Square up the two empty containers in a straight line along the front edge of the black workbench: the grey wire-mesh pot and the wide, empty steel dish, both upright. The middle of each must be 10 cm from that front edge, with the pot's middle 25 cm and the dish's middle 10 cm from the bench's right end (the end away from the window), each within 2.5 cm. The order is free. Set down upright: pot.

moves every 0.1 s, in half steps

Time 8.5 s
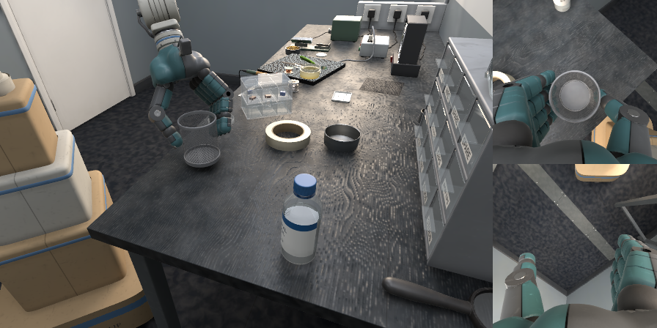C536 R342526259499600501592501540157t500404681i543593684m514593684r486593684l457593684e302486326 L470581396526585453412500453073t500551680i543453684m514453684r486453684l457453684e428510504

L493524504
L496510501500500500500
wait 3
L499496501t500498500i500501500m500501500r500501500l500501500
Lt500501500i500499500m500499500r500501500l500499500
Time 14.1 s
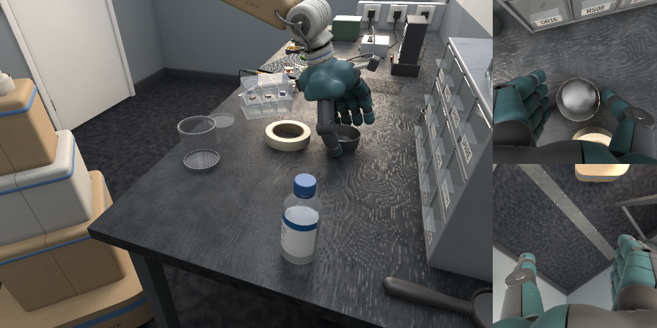C536 R342526259499600501592501540157t500404681i543593684m514593684r486593684l457593684e301487326 L555591411537592489451510414105t500567680i543436684m514436684r486436684l457436684e461499454

Lt500488500i500512500m500512500r500512500l500512500
Lt500488500i500512500m500512500r500512500l500512500
Lt500488500i500512500m500512500r500512500l500512500
Lt500489500i500512500m500512500r500512500l500512500
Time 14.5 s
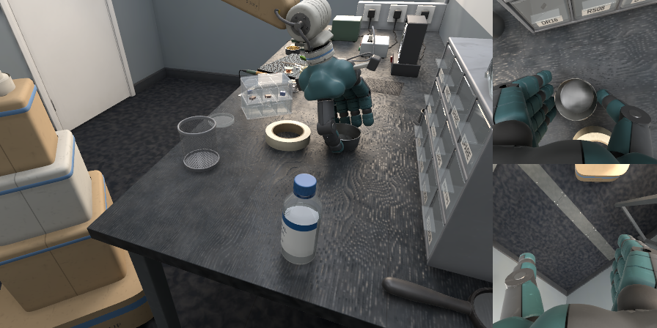C536 R342526259499600501592501540157t500404681i543593684m514593684r486593684l457593684e301487326 L555591411537592490450510414082t500555680i543448684m514448684r486448684l457448684e461499454

Lt500497500i500501500m500501500r500501500l500501500
Lt500496500i500501500m500501500r500501500l500501500
Lt500496500i500501500m500501500r500501500l500501500
L493490501r500503500
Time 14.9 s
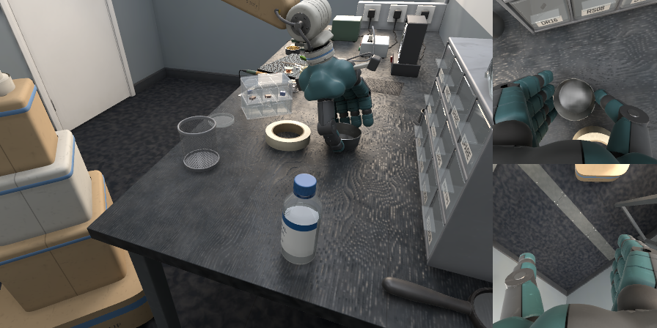C536 R342526259499600501592501540157t500404681i543593684m514593684r486593684l457593684e301487326 L555591411537592490451510414078t500552680i543449684m514449684r486449684l457449684e461499454

L490472498i500503500m500503500
L489452494497502500500l500502500
L480442488497508500500
L478454488497508500500
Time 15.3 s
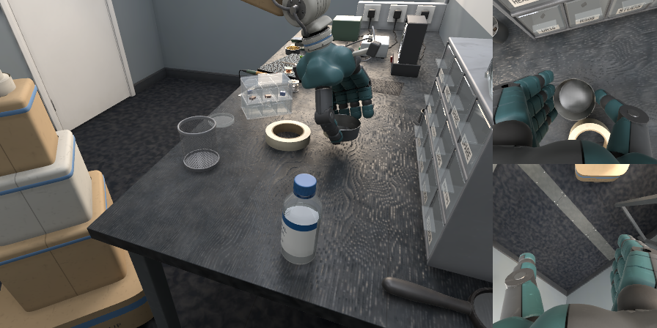C536 R342526259499600501592501540157t500404681i543593684m514593684r486593684l457593684e301487326 L552583409536592487448509415077t500552680i543450684m514450684r486450684l457450684e462498462

L486476494
hold
hold
hold
